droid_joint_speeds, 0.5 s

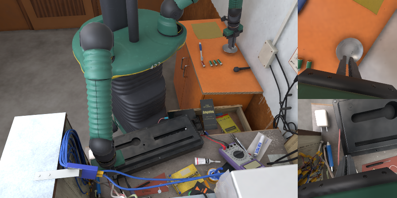R joints 17 50 -11 99 16 32 -26, 470 -386 58, 0 0 -100, 20 98 0, 4. L joints 71 54 -15 104 55 19 -143, 137 666 24, 9 18 -98, 19 96 20, 10. Torso joints 650. Base. Camera 827 -453 942, -53 36 -77, 56 83 0

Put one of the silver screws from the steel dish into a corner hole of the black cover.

[0.00, 0.02, 0.00, -0.01, 0.00, -0.01, 0.00, 1.00, 0.00, 0.00, 0.00, 0.00, 0.00, 0.00, 0.00, 0.91, 0.000, 0.000, 0.000, 0.000]
